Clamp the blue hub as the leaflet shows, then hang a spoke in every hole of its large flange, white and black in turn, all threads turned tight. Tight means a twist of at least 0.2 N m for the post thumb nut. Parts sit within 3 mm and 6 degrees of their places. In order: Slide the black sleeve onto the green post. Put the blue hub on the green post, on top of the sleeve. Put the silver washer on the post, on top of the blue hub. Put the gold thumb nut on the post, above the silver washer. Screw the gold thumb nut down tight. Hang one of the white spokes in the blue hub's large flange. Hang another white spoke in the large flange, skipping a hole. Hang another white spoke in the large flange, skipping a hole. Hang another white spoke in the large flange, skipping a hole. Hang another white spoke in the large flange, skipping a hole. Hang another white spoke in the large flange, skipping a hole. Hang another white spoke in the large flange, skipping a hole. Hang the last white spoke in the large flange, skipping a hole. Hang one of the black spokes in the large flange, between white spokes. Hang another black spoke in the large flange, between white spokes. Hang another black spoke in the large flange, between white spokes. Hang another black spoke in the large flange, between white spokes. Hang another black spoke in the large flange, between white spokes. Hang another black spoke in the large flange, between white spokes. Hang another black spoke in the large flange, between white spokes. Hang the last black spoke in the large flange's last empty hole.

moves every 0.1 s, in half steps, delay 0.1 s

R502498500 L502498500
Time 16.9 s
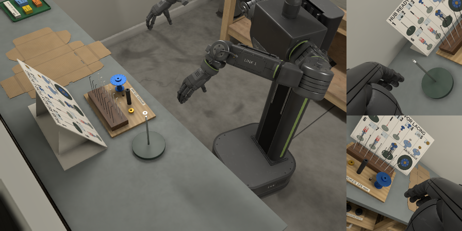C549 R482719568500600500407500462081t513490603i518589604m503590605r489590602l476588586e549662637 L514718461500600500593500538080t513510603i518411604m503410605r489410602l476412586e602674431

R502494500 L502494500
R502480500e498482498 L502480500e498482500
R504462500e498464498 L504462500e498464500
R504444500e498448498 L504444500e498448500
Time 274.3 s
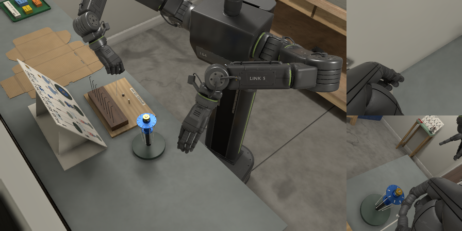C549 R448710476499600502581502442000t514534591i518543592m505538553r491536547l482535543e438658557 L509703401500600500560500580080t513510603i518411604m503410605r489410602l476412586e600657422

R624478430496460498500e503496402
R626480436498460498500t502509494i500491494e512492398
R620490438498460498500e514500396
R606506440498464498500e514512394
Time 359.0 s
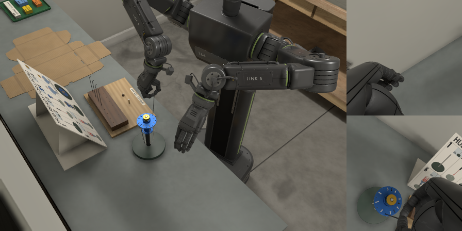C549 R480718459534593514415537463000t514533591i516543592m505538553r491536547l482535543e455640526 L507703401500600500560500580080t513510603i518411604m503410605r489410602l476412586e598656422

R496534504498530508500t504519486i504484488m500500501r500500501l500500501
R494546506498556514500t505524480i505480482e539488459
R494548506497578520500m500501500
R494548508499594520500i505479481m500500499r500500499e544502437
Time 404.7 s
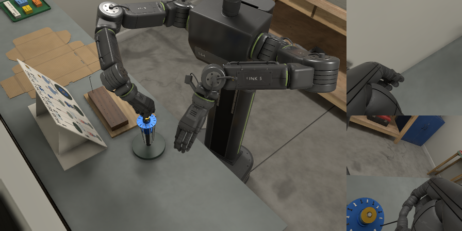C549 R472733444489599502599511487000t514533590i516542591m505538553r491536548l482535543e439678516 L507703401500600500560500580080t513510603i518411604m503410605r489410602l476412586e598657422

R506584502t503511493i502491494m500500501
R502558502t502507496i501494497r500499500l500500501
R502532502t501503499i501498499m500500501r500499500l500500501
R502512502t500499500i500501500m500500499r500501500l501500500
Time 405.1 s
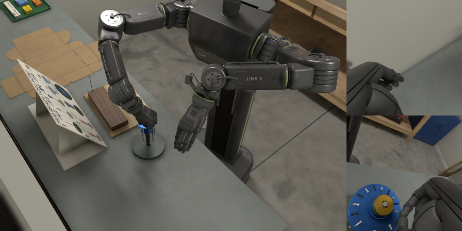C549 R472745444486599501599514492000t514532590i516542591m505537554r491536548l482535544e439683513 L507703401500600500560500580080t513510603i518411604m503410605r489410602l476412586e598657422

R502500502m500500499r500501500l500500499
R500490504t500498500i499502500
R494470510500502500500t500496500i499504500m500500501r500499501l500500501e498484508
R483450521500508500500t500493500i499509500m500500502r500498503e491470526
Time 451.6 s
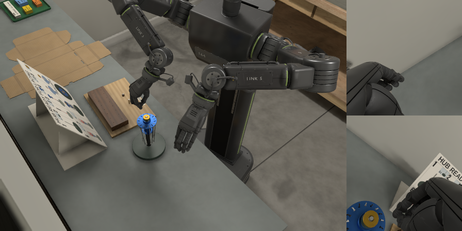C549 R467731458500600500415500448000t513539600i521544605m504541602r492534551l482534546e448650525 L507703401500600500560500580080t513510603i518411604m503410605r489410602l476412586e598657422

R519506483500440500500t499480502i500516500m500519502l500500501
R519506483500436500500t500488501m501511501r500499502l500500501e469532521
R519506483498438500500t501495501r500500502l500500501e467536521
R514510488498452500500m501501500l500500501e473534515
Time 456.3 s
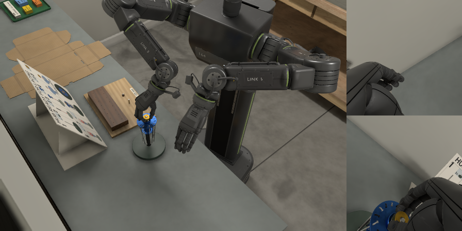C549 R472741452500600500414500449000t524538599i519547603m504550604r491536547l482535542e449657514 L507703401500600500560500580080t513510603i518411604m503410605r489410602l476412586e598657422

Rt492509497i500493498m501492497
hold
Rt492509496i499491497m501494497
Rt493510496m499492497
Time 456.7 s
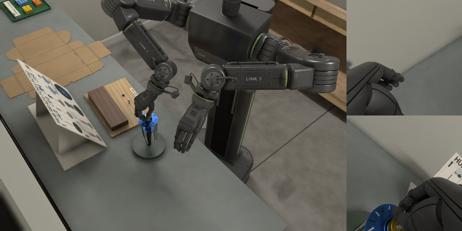C549 R471741452500600500414500449000t524544598i519547604m505545602r491536547l482535542e449657514 L507703401500600500560500580080t513510603i518411604m503410605r489410602l476412586e598657422

Rt493510495i498489496
hold
Rt493511494i498488496m501492496
Rt495511495m501492496
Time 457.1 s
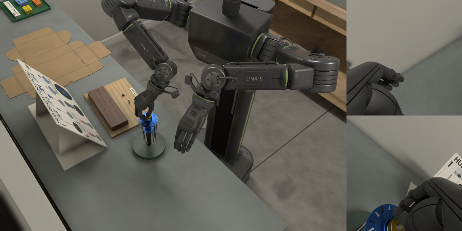C549 R471741452500600500414500449000t523544599i518547604m504543603r491536547l482535542e449657514 L507703401500600500560500580080t513510603i518411604m503410605r489410602l476412586e598657422

Rt495505498i500493497m500496498r500500501l500500501
Rt492490503i501503500m500507501r500499503l501499504
Rt490477505i502512501m501517503r500498507
Rt490474506i501512501m501518503r500499505l501498506
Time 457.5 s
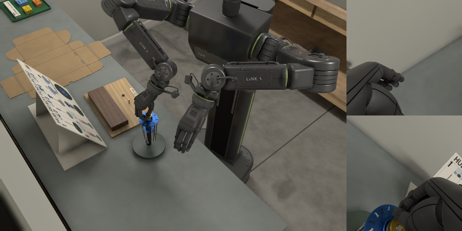C549 R471741452500600500414500449000t523544599i519549605m505544603r492535548l482535544e449657514 L507703401500600500560500580080t513510603i518411604m503410605r489410602l476412586e598657422

Rt490471505l500499504
Rt491471503i500504500m499504500r500500502
Rt491472502l500500501
Rt491476501r500500502l500500501
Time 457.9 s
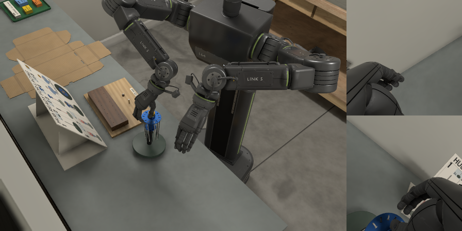C549 R471740452500600500414500449024t515524603i520561605m505561605r492534554l482533549e449656514 L507703401500600500560500580080t513510603i518411604m503410605r489410602l476412586e598657422

Rt493480500
Rt493481500r500500501
hold
Rt496483500
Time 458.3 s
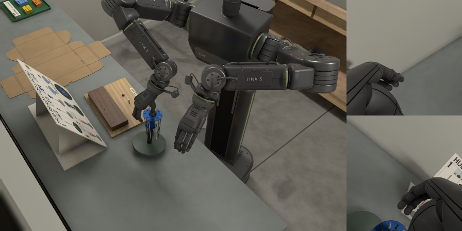C549 R471740452500600500414500449032t511517603i520561605m505561605r492534555l482533550e449656514 L507703401500600500560500580080t513510603i518411604m503410605r489410602l476412586e598657422

hold
Rt497484500
hold
Rt498485501
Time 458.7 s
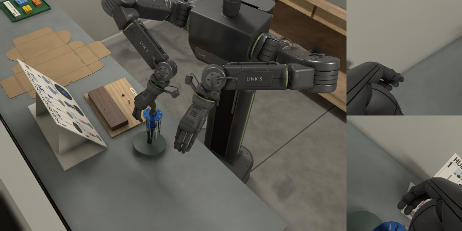C549 R471740452500600500414500449032t511516604i520561605m505561605r492534555l482533550e449656514 L507703401500600500560500580080t513510603i518411604m503410605r489410602l476412586e598657422

hold
Rt498485501
hold
Rt498484500
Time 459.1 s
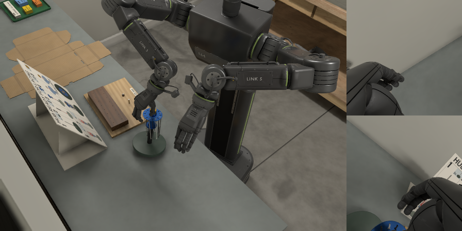C549 R471740452500600500414500449031t512518605i520561605m505561605r492534555l482533550e449656514 L507703401500600500560500580080t513510603i518411604m503410605r489410602l476412586e598657422

hold
hold
hold
hold
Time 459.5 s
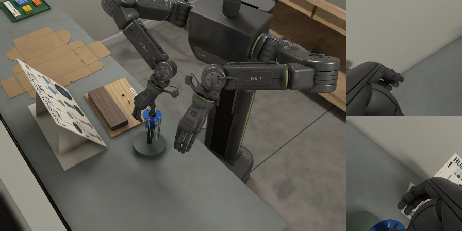C549 R471740452500600500414500449030t513519604i520561605m505561605r492534555l482533550e449656514 L507703401500600500560500580080t513510603i518411604m503410605r489410602l476412586e598657422

R500508504
R498508502t497482500
R496506498
R496506498t496482500
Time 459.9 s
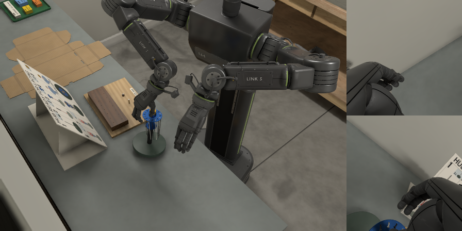C549 R471740451500600500414500449031t514518604i520561605m505561605r492534555l482533550e449657514 L507703401500600500560500580080t513510603i518411604m503410605r489410602l476412586e598657422

R496506498
R496506498t495484500
R494504496
R494504496
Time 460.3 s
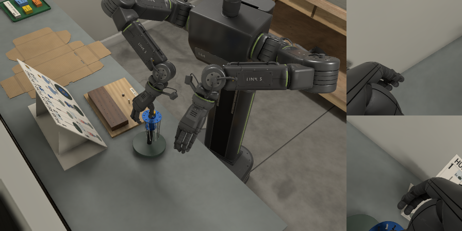C549 R469740450500600500414500449033t514515605i520561605m505561605r492534555l482533550e449657514 L507703401500600500560500580080t513510603i518411604m503410605r489410602l476412586e598657422

R494504496t494487500
R494504496t495490499
R494504496t495492499
R494502496t495493499e504500494
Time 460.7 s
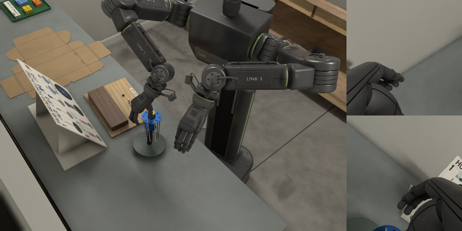C549 R468740448500600500414500449036t512512605i520561605m505561605r492534555l482533550e449658513 L507703401500600500560500580080t513510603i518411604m503410605r489410602l476412586e598657422

R494500496t496493500
R494500496t496494500
R494500496t496495500
R494498496t497496500
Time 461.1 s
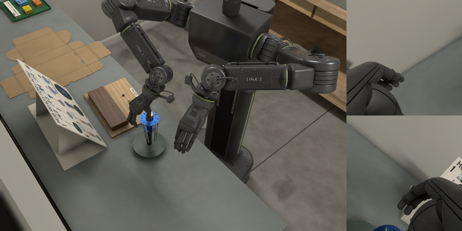C549 R467741447500600500414500449035t512513605i520561605m505561605r492534555l482533550e449658513 L507703401500600500560500580080t513510603i518411604m503410605r489410602l476412586e598657422

R494498494t497496500
R494496494t497497499
R496492494
R496482494t497496499
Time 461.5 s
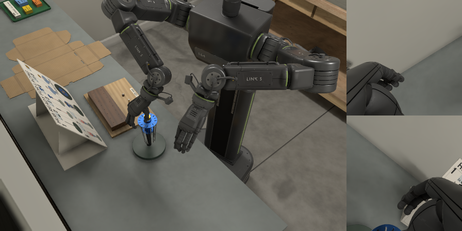C549 R465741445500600500414500449033t512516605i520561605m505561605r492534555l482533550e449658512 L507703401500600500560500580080t513510603i518411604m503410605r489410602l476412586e598657422

R498472496
R498462496t499499500
R498452498t502504500
R498446500t503505500
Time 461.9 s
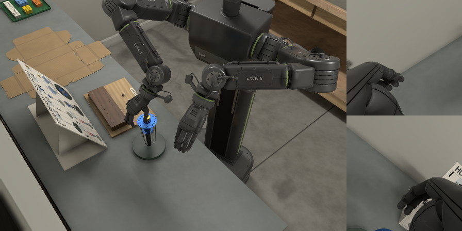C549 R465737444500600500414500449036t510512604i520561605m505561605r492534555l482533550e450657513 L507702402500600500560500580080t513510603i518411604m503410605r489410602l476412586e598657422

R500444500e507474518
R502448502
R502464502
hold
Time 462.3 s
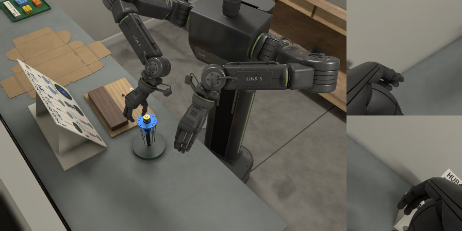C549 R465727443500600500414500449031t512517604i520561605m505561605r492534555l482533550e451652517 L507703402500600500560500580080t513510603i518411604m503410605r489410602l476412586e598657422

hold
hold
hold
R500498504
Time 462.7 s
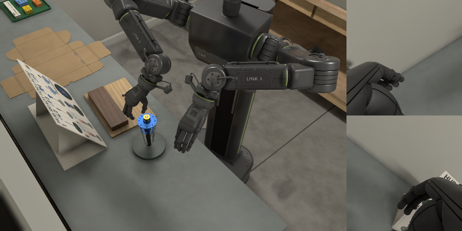C549 R465726443500600500414500449031t512517604i520561605m505561605r492534555l482533550e451652517 L507703401500600500560500580080t513510603i518411604m503410605r489410602l476412586e598657422

hold
hold
hold
R511492524t500497500i500504500m500504500e506484510
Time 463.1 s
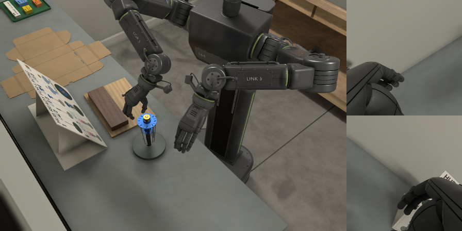C549 R465726444500600500414500449031t512517604i520561605m505561605r492534555l482533550e451652517 L507703402500600500560500580080t513510603i518411604m503410605r489410602l476412586e598657422

R522482547t500492500i500509500m500509500e515462527
R533472573t500486500i500514500m500514500e514450545
R541464589t500484500i500516500m500516500e522442555
R547462600e528438563
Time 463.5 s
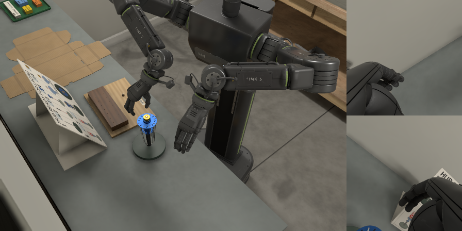C549 R468723449500600500414500449047t512510604i520570606m505569605r492534555l482533550e452647521 L507703401500600500560500580080t513510603i518411604m503410605r489410602l476412586e598657422

R547462600e524446567
R541468589e516460561
R533472575
R520482549
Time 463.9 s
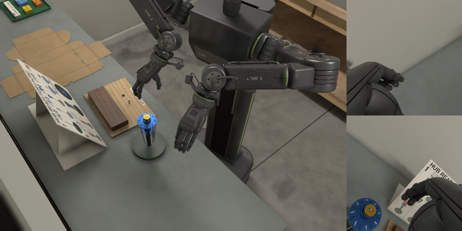C549 R476717467500600499414499449070t512498604i520581606m505581605r492534555l482533550e457636534 L507702402500600500560500580080t513510603i518411604m503410605r489410602l476412586e598657422

R511490526
hold
hold
hold
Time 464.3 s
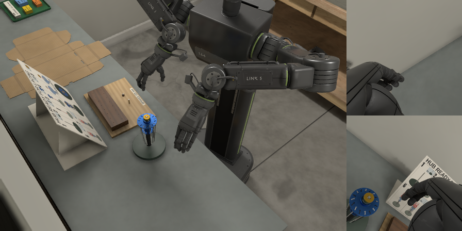C549 R478715471500600500414500449070t512498604i520581606m505581605r492534555l482533550e457636537 L507703402500600500560500580080t513510603i518411604m503410605r489410602l476412586e597657422

hold
hold
hold
hold
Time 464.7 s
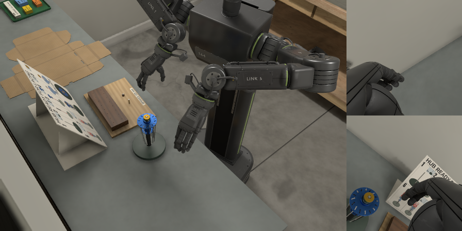C549 R478715471500600500414500449070t512498604i520581606m505581605r492534555l482533550e457636537 L507703402500600500560500580080t513510603i518411604m503410605r489410602l476412586e598657422

hold
hold
hold
hold
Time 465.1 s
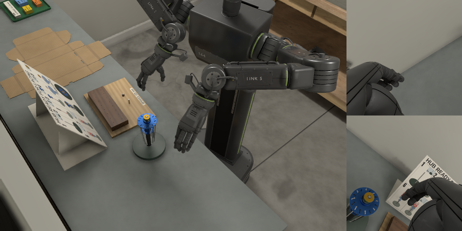C549 R478715471500600500414500449070t512498604i520581606m505581605r492534555l482533550e457636537 L507703401500600500560500580080t513510603i518411604m503410605r489410602l476412586e598657422

done
